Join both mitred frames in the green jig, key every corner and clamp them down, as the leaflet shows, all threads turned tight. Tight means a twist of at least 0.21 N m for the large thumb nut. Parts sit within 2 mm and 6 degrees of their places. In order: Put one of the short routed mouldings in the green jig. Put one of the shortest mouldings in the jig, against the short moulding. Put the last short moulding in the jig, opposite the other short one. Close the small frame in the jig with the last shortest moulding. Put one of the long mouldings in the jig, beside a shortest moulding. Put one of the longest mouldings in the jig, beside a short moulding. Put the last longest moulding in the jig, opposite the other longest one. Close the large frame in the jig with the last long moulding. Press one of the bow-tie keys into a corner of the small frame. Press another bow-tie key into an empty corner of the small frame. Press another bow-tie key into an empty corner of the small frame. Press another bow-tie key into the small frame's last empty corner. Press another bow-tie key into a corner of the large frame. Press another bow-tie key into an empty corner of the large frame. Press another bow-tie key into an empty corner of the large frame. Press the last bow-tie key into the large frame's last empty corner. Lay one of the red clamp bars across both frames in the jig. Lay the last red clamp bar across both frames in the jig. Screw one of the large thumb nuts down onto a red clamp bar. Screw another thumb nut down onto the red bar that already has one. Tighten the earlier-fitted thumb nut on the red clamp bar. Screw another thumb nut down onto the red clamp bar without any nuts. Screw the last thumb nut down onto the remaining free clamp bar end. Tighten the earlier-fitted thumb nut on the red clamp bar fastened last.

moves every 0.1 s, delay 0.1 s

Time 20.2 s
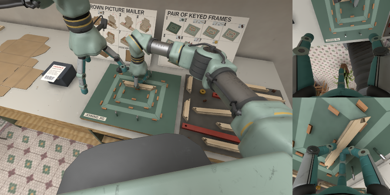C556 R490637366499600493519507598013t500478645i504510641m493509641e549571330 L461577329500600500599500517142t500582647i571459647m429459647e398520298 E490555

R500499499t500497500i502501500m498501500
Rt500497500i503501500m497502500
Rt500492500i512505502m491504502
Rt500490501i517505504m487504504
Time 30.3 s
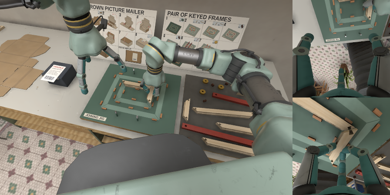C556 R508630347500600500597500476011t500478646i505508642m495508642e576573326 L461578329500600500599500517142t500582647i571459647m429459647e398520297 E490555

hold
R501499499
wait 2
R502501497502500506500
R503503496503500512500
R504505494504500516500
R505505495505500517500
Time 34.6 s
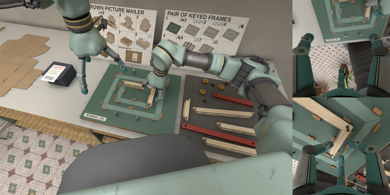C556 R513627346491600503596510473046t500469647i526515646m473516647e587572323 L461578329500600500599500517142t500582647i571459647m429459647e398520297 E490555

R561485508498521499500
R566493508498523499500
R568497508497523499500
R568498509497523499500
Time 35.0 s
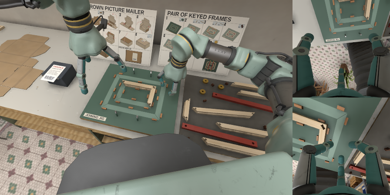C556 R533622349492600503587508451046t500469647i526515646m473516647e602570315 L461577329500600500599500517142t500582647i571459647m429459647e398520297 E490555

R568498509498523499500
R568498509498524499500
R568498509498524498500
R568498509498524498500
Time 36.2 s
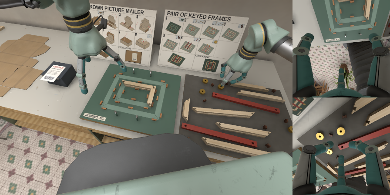C556 R603622360497600500521501402046t500469647i526515646m473516647e627561292 L461577329500600500599500517142t500582647i571459647m429459647e398520298 E490555

R566499508500523498500
R564501508500523498500
R559505507500521498500
R551511506500518498500
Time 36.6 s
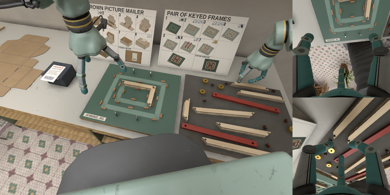C556 R626623363499600500494500400046t500469647i526515646m473516647e627560292 L461577329500600500599500517142t500582647i571459647m429459647e397520298 E490555

R538516504500513498500
R524519502500508499500
R512516500500504499500
R504510499
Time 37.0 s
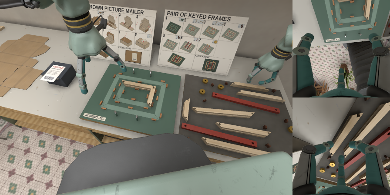C556 R639629365500600500479499402046t500469647i526515646m473516647e624563296 L461577329500600500599500517142t500582647i571459647m429459647e397520297 E490555

R501504499501501499500
hold
hold
hold
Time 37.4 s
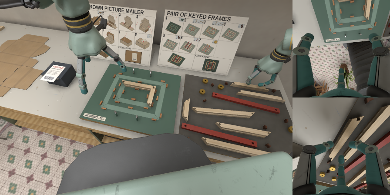C556 R640631365500600500478500402046t500469647i526515646m473516647e624563296 L461577329500600500599500517142t500582647i571459647m429459647e397520297 E490555

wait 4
R498498497
R497497497
hold
hold
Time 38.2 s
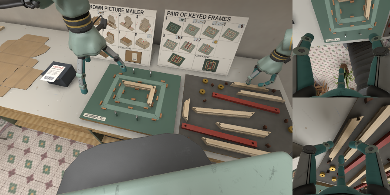C556 R640631365500600500478500402046t500469647i526515646m473516647e624563295 L461577329500600500599500517142t500582647i571459647m429459647e397520297 E490555

R499498499
hold
hold
R500506497
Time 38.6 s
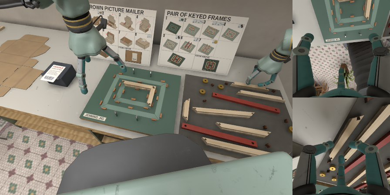C556 R640631365500600500478500402046t500469647i526515646m473516647e624563296 L461577329500600500599500517142t500582647i571459647m429459647e397520297 E490555

R500513495500501500500
R500519495
R499519496
R499516498
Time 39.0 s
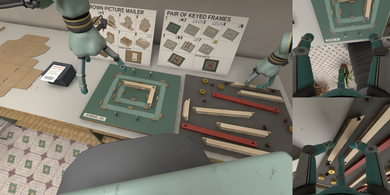C556 R640636364500600500477500403046t500469647i526515646m473516647e623566296 L461577329500600500599500517142t500582647i571459647m429459647e397520298 E490555

R499512498
R499507498
R499503498500500500500
hold
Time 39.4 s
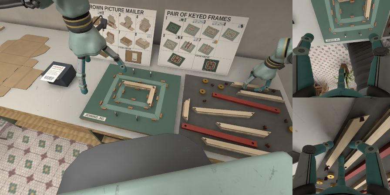C556 R640640364500600500477500403046t500469647i526515646m473516647e622568296 L461577329500600500599500517142t500582647i571459647m429459647e397520297 E490555

hold
hold
Rt500504500i497498501m504498500
Rt500505500m505497500
Rt500505500i496497500
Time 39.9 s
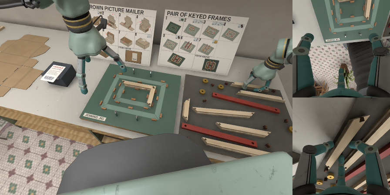C556 R640640364500600500477500403040t500472647i524514647m476514647e622568296 L461577329500600500599500517142t500582647i571459647m429459647e397520297 E490555

Rt500505500i495497500m505497500
Rt500505500i495497500m505497500
Rt500501500i495497500m505497500
Ri495496500m500499500
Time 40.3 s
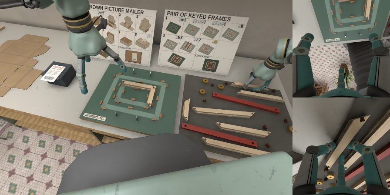C556 R640640364500600500477500403031t500475647i520512647m481512647e622568296 L461577329500600500599500517142t500582647i571459647m429459647e397520297 E490555

Rt500499499i494496499
Ri494496499
Ri494496499
Rt500507498i493495496m509495496
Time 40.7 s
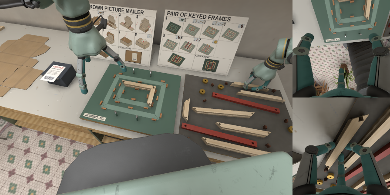C556 R640640364500600500477500403029t500473647i514510647m480511647e622568296 L461577329500600500599500517142t500582647i571459647m429459647e397520298 E490555

Rt500520492i480487487m523487487
Rt500528486i472481477m532482477
Rt500525487i479483482m521485484
Rt500527486i480483482m519485485
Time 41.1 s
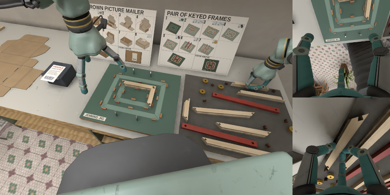C556 R640640364500600500477500403012t500477646i505508643m494508641e622568296 L461577329500600500599500517142t500582647i571459647m429459647e397520298 E490555

Rt500526487i479483481m519484484
R498497498t500527486i478482480m520484483
R498487498i478482479m521483482
R499474498t500528485i477481478m521483481
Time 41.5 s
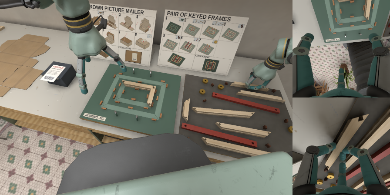C556 R640640364500600500477500403012t500477646i504508643m494508642e623567296 L461577329500600500599500517142t500582647i571459647m429459647e397520297 E490555

R499458499t500528484i476481477m522482480
R499450498t500529484i476480476m523482479
R499454498t500530483i475480475m524482478
R499464498
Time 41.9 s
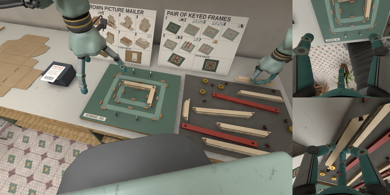C556 R640625364500600500477500403012t500478646i504508643m494508642e626561294 L461577329500600500599500517142t500582647i571459647m429459647e397520297 E490555

R499479499
R499489499
hold
hold
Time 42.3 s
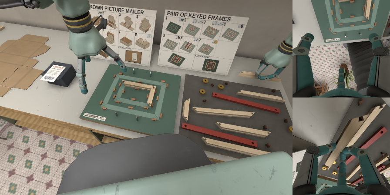C556 R640620364500600500477500403012t500478645i504508643m494508642e626558294 L461577329500600500599500517142t500582647i571459647m429459647e397520297 E490555

hold
hold
B502506500
B505515500
B509526500
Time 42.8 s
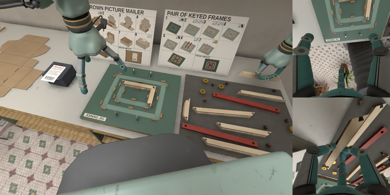C556 R639621364500600500477500403012t500478645i504508643m494508642e624558295 L460577329499600500599501517142t500582647i571459647m429459647e395520298 E490555

B513537500
B517547500
B520554500
B521559500
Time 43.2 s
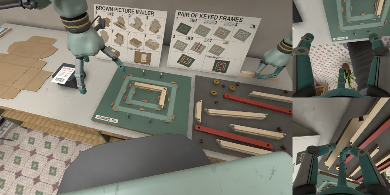C556 R639620364500600500477500403012t500478645i504508643m494508642e625558295 L459578329500600500599500517142t500582647i571459647m429459647e396521297 E490555

B522563500
B523564500
B523564500
B522562501
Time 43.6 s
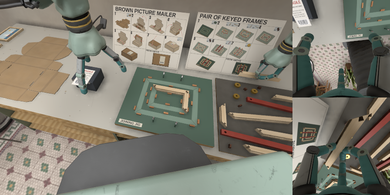C556 R640620364500600500477500403012t500478645i504508643m494508642e626558294 L461577329500600500599500517142t500582647i571459647m429459647e397520297 E490555

B520558501
B518551500
B516543500
B512534500
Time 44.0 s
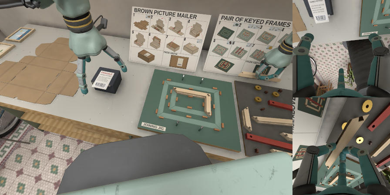C556 R641620364501600500477500403012t500478645i504508643m494508642e628558294 L461578329500600500599500517142t500582647i571459647m429459647e399520297 E490555

B508524500
B504512500
hold
hold
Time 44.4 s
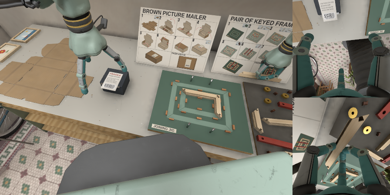C556 R641620364501600500477500403012t500478645i504508643m494508642e628558294 L461578329500600500599500517142t500582647i571459647m429459647e399520297 E490555

hold
hold
hold
hold
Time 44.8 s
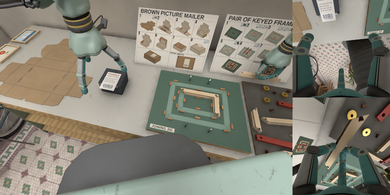C556 R640621364500600500477500403012t500478645i504508643m494508642e625558294 L460577329500600500599500517142t500582647i571459647m429459647e397520297 E490555

hold
hold
hold
hold
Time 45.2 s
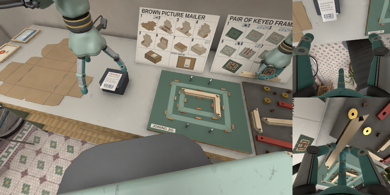C556 R640620364500600500477500403012t500478645i504508643m494508642e626558294 L461578329500600500599500517142t500582647i571459647m429459647e398520297 E490555

hold
hold
E497499
E481496
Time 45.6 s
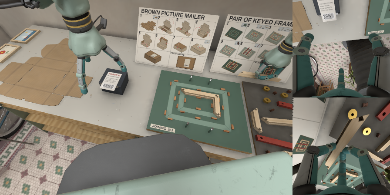C556 R640620364500600500477500403012t500478645i504508643m494508642e626558295 L460577329500600500599500517142t500582647i571459647m429459647e397520297 E490555

E452491
E417484
E386477
E366473
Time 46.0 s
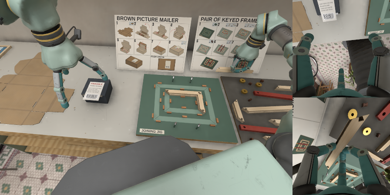C553 R598622396500600500505500400012t500478645i504508643m494508642e603559325 L435579313500600500590500543142t500582647i571459647m429459647e383521266 E474552

Ri476480475m523481478 E360472
Rm522481478 E369474
Ri477480475 E392479
Rm521481478 E427485
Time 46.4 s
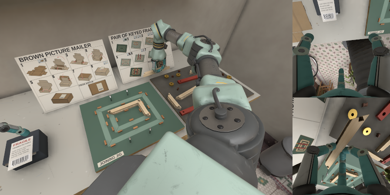C547 R494624421500600500557500418012t500478645i504508643m494508642e536562364 L400581264500600500554500584142t500582647i571459647m429459647e381524196 E442546

Ri478480475
Ri479480475m520482478
Rm519482478
Ri480480476
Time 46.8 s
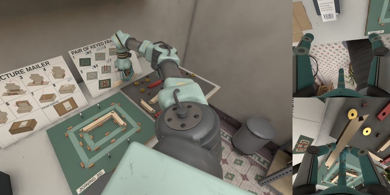C545 R468625418500600500567500426012t500478645i504508642m494508641e517563367 L396582250500600500542500591142t500582647i571459647m429459647e386525180 E435544

Rm518482479
Ri481480477m517482480
Ri482480477
R500498491i481480477m518482481
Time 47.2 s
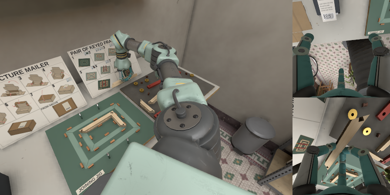C545 R467625418500600500568500426012t500478645i504508641m494508640e517563367 L396582250500600500542500591142t500582647i571459647m429459647e386525180 E435544

R498498480i480480478m519482481
R497498463i479480478m520482481
R495498449
R494498439i478480478m521482481
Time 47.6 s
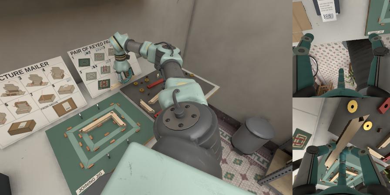C545 R466625408500600501568500426012t500478645i504508641m494508640e524563367 L396582250500600500542500591142t500582647i571459647m429459647e386525179 E435544

R493498434
R493498433i477480478
R493498433m522482481
R493499433
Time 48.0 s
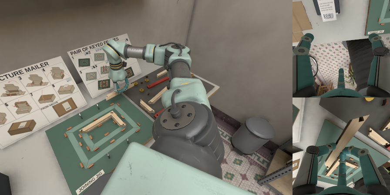C545 R463625386500600501568500426012t500478645i504508641m494508640e531562366 L396582250500600500542500591142t500582647i571459647m429459647e386525180 E435544

R492499433i477480477 L501499499
R493499433i476480477m522482480
R493498433m523482480
R493498434
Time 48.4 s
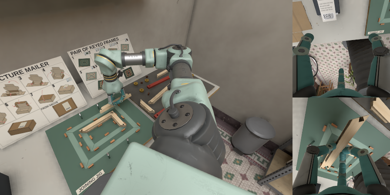C545 R461625364500600501568500426012t500478645i504508642m494508641e531563366 L396582250500600500542500591142t500582647i571459647m429459647e386525180 E435544

R492498434t500529483
R493500436i476480476
R493503439m523482479
R494509446
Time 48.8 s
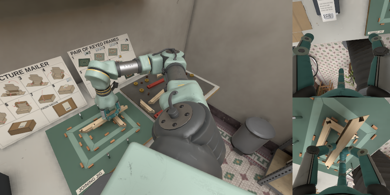C545 R458625343500600500568500426012t500478645i504508642m494508641e524568366 L396582250500600500542500591142t500582647i571459647m429459647e386525180 E435544

R495516454
R497520466
R499520479
R500516490
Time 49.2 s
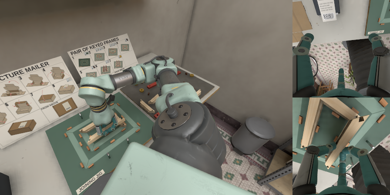C545 R457631330500600500567500426012t500478645i504508642m494508641e517575365 L396582250500600500542500591142t500582647i571459647m429459647e386525180 E435544

R500509495
R500504498
hold
hold
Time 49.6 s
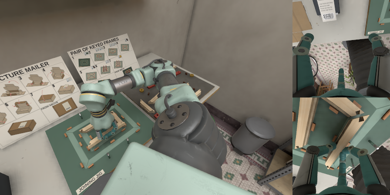C545 R456634329500600500568500426012t500478645i504508642m494508641e517577364 L396582250500600500542500591142t500582647i571459647m429459647e386525180 E435544

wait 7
R501499499
hold
hold
hold
R502500498505501504500
R503502498509501508500
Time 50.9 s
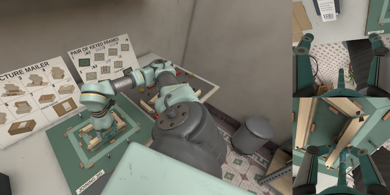C545 R456635329499600501567501426012t500478645i504508642m494508641e517577364 L396582250500600500542500591142t500582647i571459647m429459647e386525180 E435544

R504504497512500511500
R503505497511499511500
R502506497508499508500
R501507498504500504500
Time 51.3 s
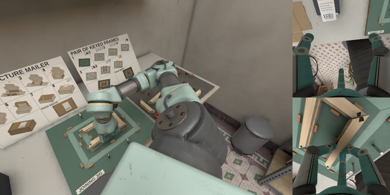C545 R457637329488598513566518427012t500478645i504508642m494508641e520578364 L396582250500600500542500591142t500582647i571459647m429459647e386525180 E435544

R500508499
R500508499
R500506499
R501504498
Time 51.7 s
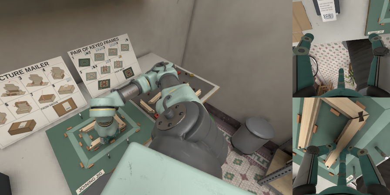C545 R457640329487598515566520427012t500478645i504508642m494508641e520579363 L396582250500600500542500591142t500582647i571459647m429459647e386525180 E435544

R502501498
R503500498
R503500499498499497500
R501501501495499495500
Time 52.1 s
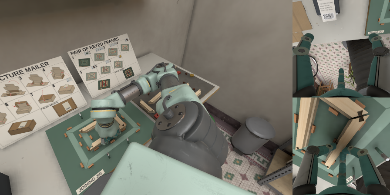C545 R457641329487598514566519428012t500478645i504508642m494508641e521580363 L396582250500600500542500591142t500582647i571459647m429459647e386525180 E435544

R500502501493499493500
R499502501493500494500
R500500500495500496500
R500499499
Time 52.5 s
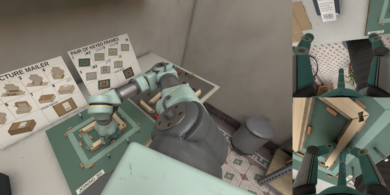C545 R457642330494600506568508427012t500478645i504508642m494508641e520579363 L396582250500600500542500591142t500582647i571459647m429459647e386525180 E435544

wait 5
Rt500516493i486489490m513490491
Rt500501500i499500500m501500500
Rt500498500i501501500m499501500
Rt500497500i502501500m498501500
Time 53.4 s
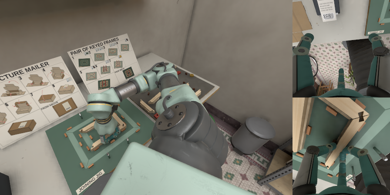C545 R457641330495600506568508427014t500477646i505509643m493509642e520579363 L396582250500600500542500591142t500582647i571459647m429459647e386525180 E435544

Rt500497499i502501499m498501499
Rt500492500i512505501m490505501
Rt500489501i516506503m486505504
Rt500489501i516505503m486504504
